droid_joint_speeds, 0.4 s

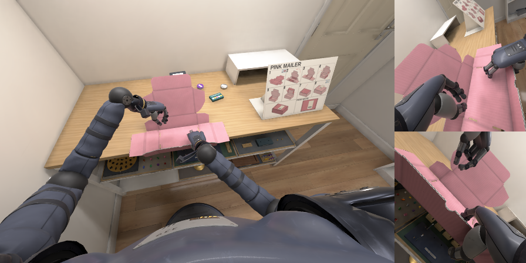R joints 3 13 -39 115 -17 -68 31, 468 -56 807, 25 -4 -97, 95 20 24, 65, tips 15 7 125, 24 87 125, 6 87 125, -10 40 66, -21 39 59. L joints 42 25 -37 95 56 -80 -10, 555 85 917, -7 -3 -100, -61 79 2, 6, tips 15 -36 125, 24 -57 125, 6 -57 125, -10 -40 66, -22 -39 60. Torso joints 711. Base. Head -10 55. Camera 119 -13 1413, 57 -10 -81, -18 -98 0

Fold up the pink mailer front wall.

[0.00, 0.00, 0.00, 0.00, 0.00, 0.00, 0.00, 0.49, 0.000, 0.025, -0.003, -0.001, -0.007, -0.001, -0.001, -0.009, -0.002, 0.000, 0.000, -0.008, 0.001, 0.000, -0.008, -0.19, 0.15, 0.34, -0.02, 0.30, 0.03, 0.27, 0.94, 0.000, 0.000, 0.000, 0.000, 0.000, 0.000, 0.000, 0.000, 0.000, 0.000, 0.000, 0.000, 0.000, 0.000, 0.000, 0.000, 0.000, 0.000, 0.000, 0.00, 0.00]
